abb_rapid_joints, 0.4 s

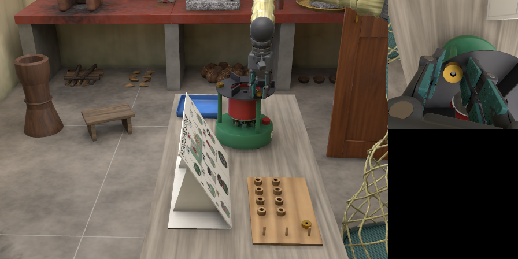R joints 98 47 78 119 91 82 -167, 634 -143 240, 0 0 -100, 85 -53 0, 36. Torso joints 731. Camera 1159 1412 943, -16 -87 -47, -98 19 -2
MoveAbsJ [97.6,47.3,77.5,119.1,91.4,81.7,-167.1], vmax, fine, tool0;
g_MoveTo 35.7;
Set_torso [731.4];

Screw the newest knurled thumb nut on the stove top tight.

MoveAbsJ [97.6,47.4,77.5,119.1,91.4,81.7,-167.3], vmax, fine, tool0;
g_MoveTo 0.0;
